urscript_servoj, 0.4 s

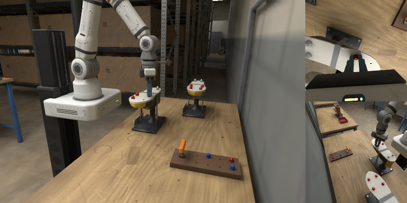R joints 6 10 131 0 39 150, 426 -40 196, 0 0 -100, 40 -92 0, 13. Torso joints 524. Camera 717 -894 442, -29 91 -30, 95 31 0
servoj([0.1089, 0.1702, 2.2866, -0.0024, 0.6861, 2.6193])
rq_move(225)
set_torso([0.524])

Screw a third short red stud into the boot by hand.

rq_move(190)
